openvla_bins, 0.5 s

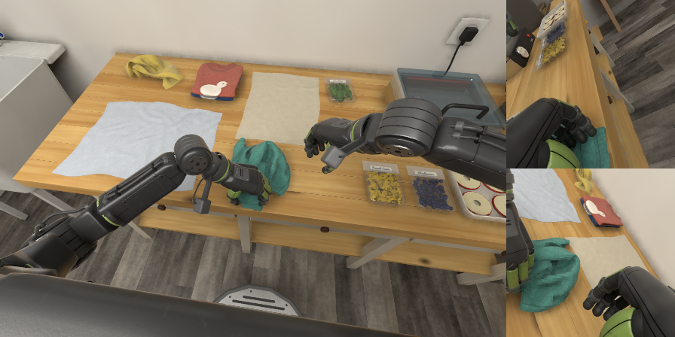R 148 -19 532, 1 55 83, -46 -74 49, 35, tips 15 22 124, 21 72 125, 4 72 125, -12 72 122, -27 74 109. L -11 87 627, 1 55 83, -100 5 -2, 49, tips 15 -14 124, 21 -79 125, 4 -78 125, -12 -80 122, -28 -82 110. Base. Head 8 56. Camera 1427, 0 -55 -83

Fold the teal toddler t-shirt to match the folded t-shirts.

128 128 128 128 128 128 93 128 128 128 128 128 128 128 128 128 128 128 128 128 128 128 128 128 128 128 128 128 101 128 123 128 128 134 128 128 134 127 128 134 128 128 132 128 128 128 128 128 128
